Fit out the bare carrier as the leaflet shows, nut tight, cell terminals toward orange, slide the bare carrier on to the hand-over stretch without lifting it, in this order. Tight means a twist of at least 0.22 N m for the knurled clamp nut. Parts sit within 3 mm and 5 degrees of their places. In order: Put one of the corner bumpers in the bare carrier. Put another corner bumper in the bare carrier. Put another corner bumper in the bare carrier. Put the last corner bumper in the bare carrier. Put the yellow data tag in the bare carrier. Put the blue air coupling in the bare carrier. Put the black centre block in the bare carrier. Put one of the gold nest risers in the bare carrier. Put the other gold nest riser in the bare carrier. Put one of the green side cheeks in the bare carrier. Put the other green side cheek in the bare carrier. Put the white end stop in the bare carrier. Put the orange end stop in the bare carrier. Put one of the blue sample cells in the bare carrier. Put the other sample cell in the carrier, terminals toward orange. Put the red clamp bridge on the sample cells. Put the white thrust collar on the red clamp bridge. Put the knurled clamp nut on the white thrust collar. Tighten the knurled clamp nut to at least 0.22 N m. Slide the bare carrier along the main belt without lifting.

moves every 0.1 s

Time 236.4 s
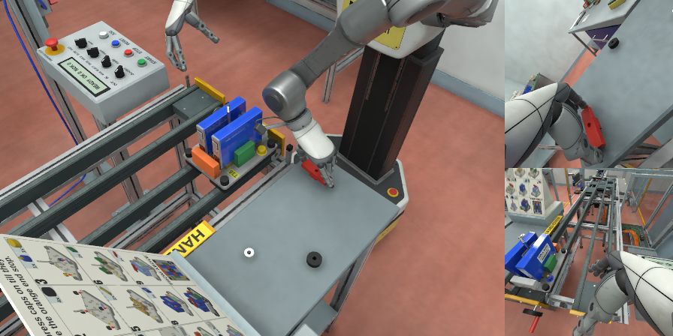C551 R462660480549585481426529440104t509490633i525612635m507613635r489613631e463643586 L539698407517597515435500576057t511498633i517397637m507453580r489456571e564577407

Lt500494501i500499500m500500499
Lt500486501i500507501m500500497r500500497
Lt500479500i500516502m500500496
Lt500482499i500518502r500500497
Lt500481499i500519502m500500497r500500497
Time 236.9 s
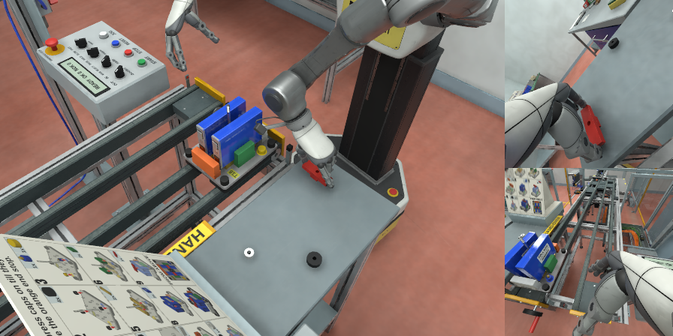C551 R462660480549585481426529440104t509490633i525612635m507613635r489613631e463643586 L539698407517597515435500576052t511494634i516398637m507453577r489456568e564577407

Lt500481499m500500497r500500497
Lt500481499i501519502m500500497r500500497
Lt500483500i501516502
Lt500493500i500506501m501500500r500499500
L501498500t500501500i499500500m500500502r500500502
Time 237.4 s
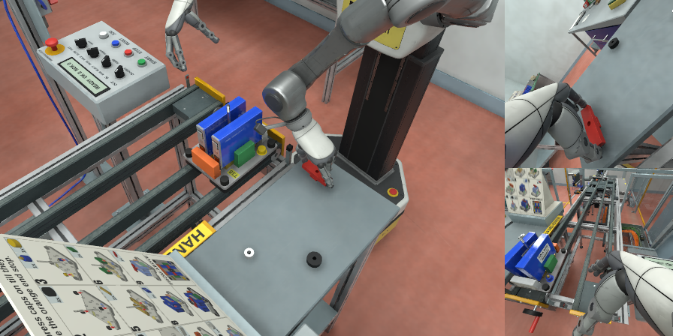C551 R462660480549585481426529440104t509490633i525612635m507613635r489613631e463643586 L539698407517597515435500576053t511494634i517398637m507453573r489456565e564577407

L501497500i499499500
Li500499500
L502499500
L502499500t500499500
L502496500
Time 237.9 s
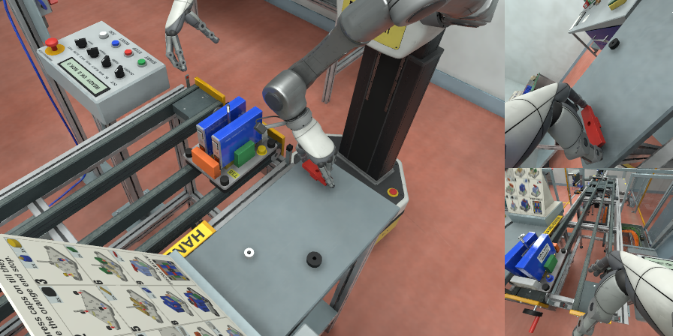C551 R462660480549585481426529440104t509490633i525612635m507613635r489613631e463643586 L539697407517597515435500576055t511496634i517396637m507453575r489456567e564577407

L501493500i500501500
L501486500
L501480500
L501483501t500503500i500498500m500500502r500500502
L501492500t499506500i500497499m500500503r500500503
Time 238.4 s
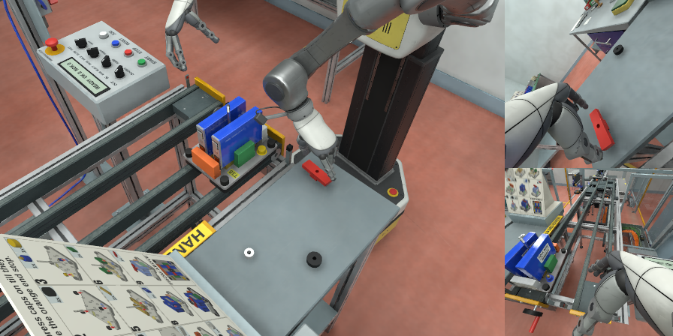C551 R462660480549585481426529440104t509490633i525612635m507613635r489613631e463643586 L539690407517597515436500576056t511497634i517396636m507453576r489456568e567572407

L501499500t499506500m500500504r500500503
L501503500r500500502
L501504500i500500499m500500502r500500502
Li500501500
Li500502500
L502499500
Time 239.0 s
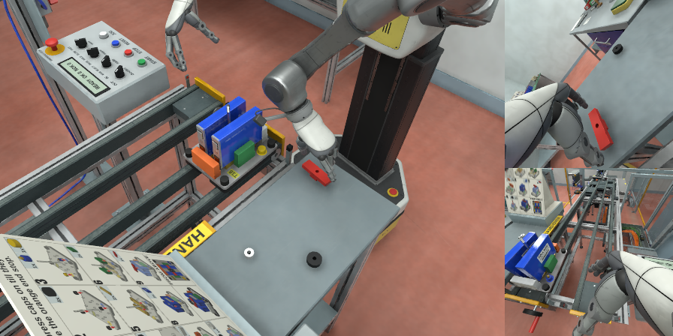C551 R462660480549585481426529440104t509490633i525612635m507613635r489613631e463643586 L539691407517597515436500576061t510502634i517396636m507453580r489456571e567572407

hold
L503501498
L504503497499500500500
L504506498
L502508499
L501509500
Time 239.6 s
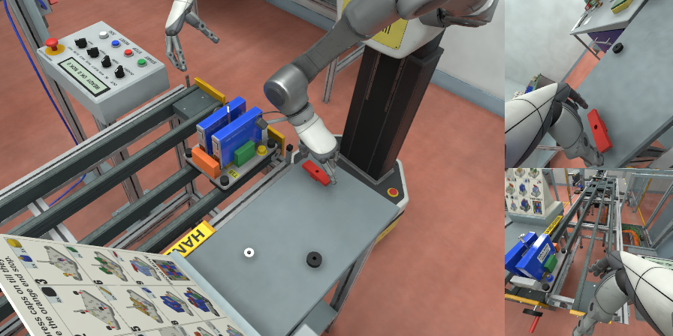C551 R462660480549585481426529440104t509490633i525612635m507613635r489613631e463643586 L539694406517598514436501576061t510502634i517396636m507453580r489456571e566574407

L501509500
L501508500
L502507500
L502504500
hold
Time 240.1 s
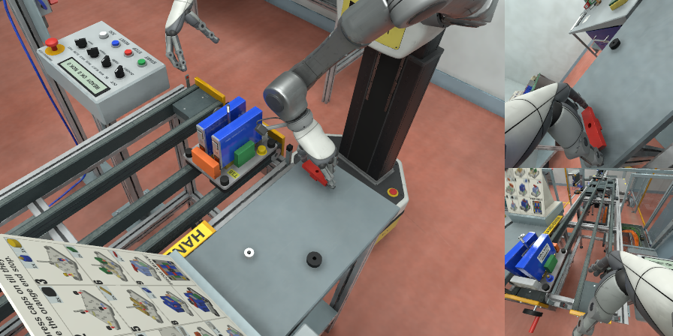C551 R462660480549585481426529440104t509490633i525612635m507613635r489613631e463643586 L539698406517598514435500576061t510502634i517396636m507453580r489456571e565577406

hold
Lt500498500i499502500
Lt501496500i500504500
Li500504500
Lt501496500i500504500
Lt500499500i500500499
Lt500494501i500506501r500500499
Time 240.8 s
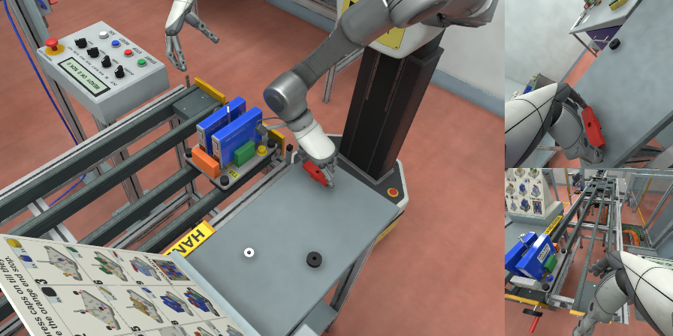C551 R462660480549585481426529440104t509490633i525612635m507613635r489613631e463643586 L539698406517598514435500576055t511498634i516400635m507453580r489456571e565577406

Lt500486501i500514501m500500497r500500497
Lt501479500i501521501
Lt500480499m500500496r500500497
Lt500479499i501520500m500500497r500500497
Lt500480500m500500497r500500497
